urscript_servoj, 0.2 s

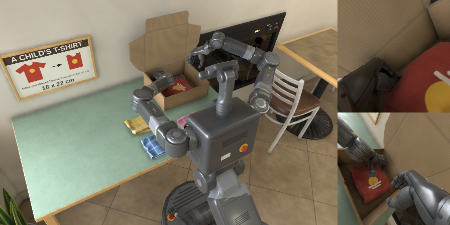R joints 116 55 -88 99 92 -68 17, 554 -218 202, 0 0 -100, 87 50 0, 40, tips 14 19 124, 21 74 125, 4 74 125, -13 75 122, -28 77 109. L joints 95 5 -102 66 34 -51 80, 700 -63 19, 33 -5 -94, -93 16 -34, 0, tips 15 -45 123, 20 -53 125, 4 -50 125, -12 -47 122, -28 -49 110. Torso joints 190. Base. Camera -522 639 1157, 59 -38 -71, -50 -87 4
servoj([2.0196, 0.9516, -1.5411, 1.7273, 1.6028, -1.1884, 0.2941]) # right
rq_move(148) # right
set_thumb([0.014, 0.019, 0.124]) # right
set_index([0.021, 0.074, 0.125]) # right
set_middle([0.004, 0.074, 0.125]) # right
set_ring([-0.013, 0.075, 0.122]) # right
set_little([-0.028, 0.077, 0.109]) # right
servoj([1.6555, 0.0825, -1.7820, 1.1535, 0.5871, -0.8971, 1.3915]) # left
rq_move(255) # left
set_thumb([0.015, -0.045, 0.123]) # left
set_index([0.020, -0.053, 0.125]) # left
set_middle([0.004, -0.050, 0.125]) # left
set_ring([-0.012, -0.047, 0.122]) # left
set_little([-0.028, -0.049, 0.110]) # left
set_torso([0.190])
set_base([0.000, 0.000, 0.0000])

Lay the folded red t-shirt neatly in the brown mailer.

rq_move(147) # right
set_thumb([0.015, 0.019, 0.124]) # right
set_index([0.021, 0.075, 0.125]) # right
set_ring([-0.013, 0.076, 0.122]) # right
servoj([1.6551, 0.0961, -1.7802, 1.1896, 0.5734, -0.9168, 1.4074]) # left
set_thumb([0.016, -0.054, 0.119]) # left
set_index([0.020, -0.046, 0.122]) # left
set_middle([0.004, -0.047, 0.123]) # left
